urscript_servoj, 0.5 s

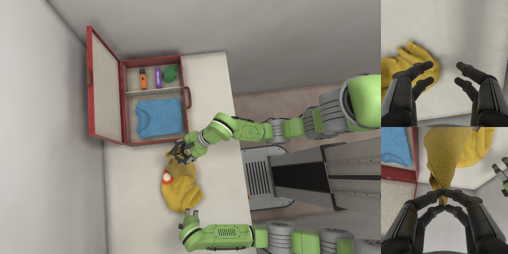R joints 3 -8 33 111 153 121 35, 553 -159 302, 61 22 -76, -32 95 2, 0, tips 19 -9 145, 18 4 143, -18 8 144, -18 -7 145. L joints -9 4 40 58 138 123 39, 551 124 118, 6 -2 -100, 29 96 0, 44, tips 18 30 147, 18 -30 147, -18 -30 146, -18 30 146. Torso joints 834. Base. Camera 515 -77 1257, -2 -19 -98, -99 12 -1
servoj([0.0518, -0.1388, 0.5770, 1.9359, 2.6724, 2.1119, 0.6032]) # right
rq_move(255) # right
set_thumb([0.019, -0.009, 0.145]) # right
set_index([0.018, 0.004, 0.143]) # right
set_middle([-0.018, 0.008, 0.144]) # right
set_ring([-0.018, -0.007, 0.145]) # right
servoj([-0.1485, 0.0715, 0.6927, 1.0209, 2.4147, 2.1401, 0.6821]) # left
rq_move(166) # left
set_thumb([0.018, 0.030, 0.147]) # left
set_index([0.018, -0.030, 0.147]) # left
set_middle([-0.018, -0.030, 0.146]) # left
set_ring([-0.018, 0.030, 0.146]) # left
set_torso([0.834])
set_base([0.000, 0.000, 0.0000])

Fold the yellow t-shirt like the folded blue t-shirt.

servoj([0.0528, -0.1393, 0.5774, 1.9367, 2.6737, 2.1128, 0.6021]) # right
set_thumb([0.019, 0.009, 0.135]) # right
set_index([0.018, -0.018, 0.130]) # right
set_middle([-0.018, -0.019, 0.129]) # right
set_ring([-0.018, 0.020, 0.128]) # right
servoj([-0.2000, 0.3973, 0.4259, 0.7671, 2.5198, 1.9272, 0.8932]) # left
rq_move(170) # left
set_thumb([0.018, 0.029, 0.147]) # left
set_middle([-0.018, -0.030, 0.147]) # left
set_ring([-0.018, 0.029, 0.147]) # left
